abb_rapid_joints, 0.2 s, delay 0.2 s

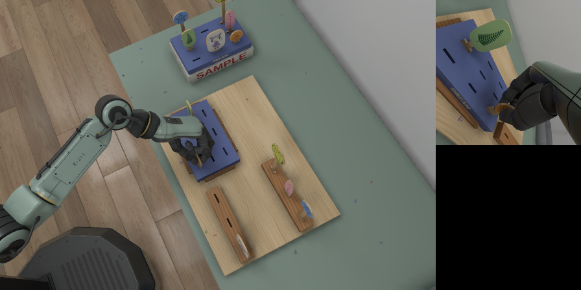R joints -23 9 90 -43 -72 16, 622 63 879, 3 -55 -83, 100 0 4, 0, tips 20 46 149, 31 65 150, 8 66 150, -13 50 72. Torso joints 741. Camera 543 -293 1846, 14 35 -93, 88 -47 -4
MoveAbsJ [-22.8,9.3,89.7,-42.9,-72.4,15.5], vmax, fine, tool0;
g_MoveTo 0.3;
Set_thumb [19.6,46.3,148.6];
Set_index [30.6,65.3,150.0];
Set_middle [8.5,66.2,149.7];
Set_ring [-13.1,49.8,71.9];
Set_torso [741.2];

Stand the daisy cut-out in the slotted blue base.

MoveAbsJ [-22.8,9.3,89.1,-43.0,-71.8,15.9], vmax, fine, tool0;
g_MoveTo 0.0;
Set_thumb [19.6,52.1,147.0];
Set_index [30.1,61.9,149.1];
Set_middle [7.6,63.3,147.9];
Set_ring [-13.1,50.6,71.1];
